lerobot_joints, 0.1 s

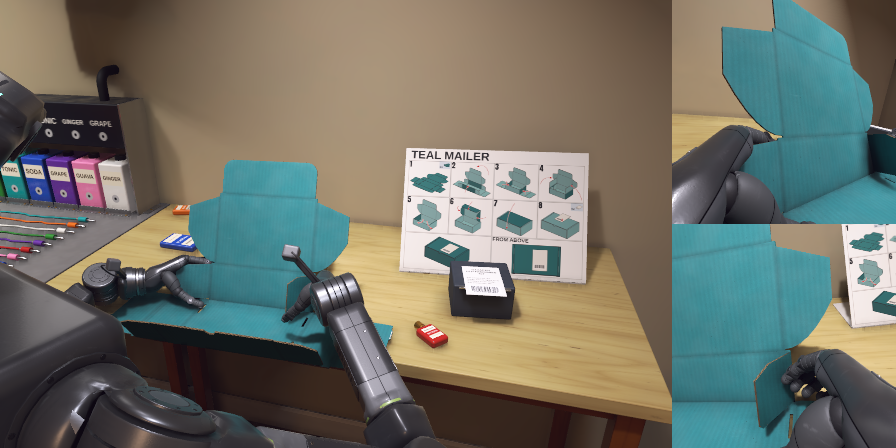R joints 53 27 -52 100 45 -50 66, 549 27 62, 1 71 -71, 99 8 10, 72, tips 15 4 124, 20 91 125, 4 90 125, -12 90 121, -27 89 109. L joints 13 31 6 92 99 -47 -15, 536 266 28, 30 -83 -47, -89 -7 -45, 76, tips 22 -4 125, 21 -95 126, 4 -94 125, -13 -95 121, -28 -96 106. Torso joints 261. Base. Camera -129 -514 608, 76 51 -40, 55 -84 -2
{"right_j1.pos": 52.9, "right_j2.pos": 26.9, "right_j3.pos": -52.3, "right_j4.pos": 99.8, "right_j5.pos": 45.0, "right_j6.pos": -49.9, "right_j7.pos": 65.6, "right_grip.pos": 75, "right_thumb_x.pos": 14.8, "right_thumb_y.pos": 3.8, "right_thumb_z.pos": 124.3, "right_index_x.pos": 20.3, "right_index_y.pos": 91.1, "right_index_z.pos": 125.0, "right_middle_x.pos": 4.1, "right_middle_y.pos": 89.8, "right_middle_z.pos": 125.0, "right_ring_x.pos": -12.3, "right_ring_y.pos": 90.2, "right_ring_z.pos": 121.4, "right_little_x.pos": -26.7, "right_little_y.pos": 89.0, "right_little_z.pos": 109.2, "left_j1.pos": 13.1, "left_j2.pos": 31.3, "left_j3.pos": 6.2, "left_j4.pos": 91.6, "left_j5.pos": 98.8, "left_j6.pos": -47.4, "left_j7.pos": -15.4, "left_grip.pos": 79, "left_thumb_x.pos": 22.2, "left_thumb_y.pos": -3.8, "left_thumb_z.pos": 125.1, "left_index_x.pos": 21.1, "left_index_y.pos": -94.6, "left_index_z.pos": 125.9, "left_middle_x.pos": 4.1, "left_middle_y.pos": -94.4, "left_middle_z.pos": 125.2, "left_ring_x.pos": -12.5, "left_ring_y.pos": -95.3, "left_ring_z.pos": 121.5, "left_little_x.pos": -27.5, "left_little_y.pos": -96.4, "left_little_z.pos": 106.4, "t1.pos": 260.9, "forward.pos": 0.0, "left.pos": 0.0, "turn_left.pos": 0.0}

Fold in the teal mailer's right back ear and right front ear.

{"right_j1.pos": 52.4, "right_j2.pos": 28.0, "right_j3.pos": -52.3, "right_j4.pos": 100.3, "right_j5.pos": 47.4, "right_j6.pos": -49.7, "right_j7.pos": 64.3, "right_grip.pos": 74, "right_thumb_x.pos": 14.8, "right_thumb_y.pos": 3.6, "right_thumb_z.pos": 124.3, "right_index_x.pos": 20.9, "right_index_y.pos": 89.1, "right_index_z.pos": 125.2, "right_middle_x.pos": 4.1, "right_middle_y.pos": 89.2, "right_middle_z.pos": 125.0, "right_ring_x.pos": -12.4, "right_ring_y.pos": 90.0, "right_ring_z.pos": 121.4, "right_little_x.pos": -27.4, "right_little_y.pos": 91.9, "right_little_z.pos": 108.1, "left_j1.pos": 12.6, "left_j2.pos": 30.5, "left_j3.pos": 6.4, "left_j4.pos": 91.2, "left_j5.pos": 99.0, "left_j6.pos": -47.3, "left_j7.pos": -17.0, "left_grip.pos": 90, "left_thumb_x.pos": 6.7, "left_thumb_y.pos": 7.8, "left_thumb_z.pos": 122.1, "left_index_x.pos": 21.0, "left_index_y.pos": -94.3, "left_index_z.pos": 125.8, "left_middle_x.pos": 4.1, "left_middle_y.pos": -94.6, "left_middle_z.pos": 125.2, "left_ring_x.pos": -12.5, "left_ring_y.pos": -95.7, "left_ring_z.pos": 121.4, "left_little_x.pos": -27.5, "left_little_y.pos": -96.6, "left_little_z.pos": 106.7, "t1.pos": 260.5, "forward.pos": 0.0, "left.pos": 0.1, "turn_left.pos": 0.0}
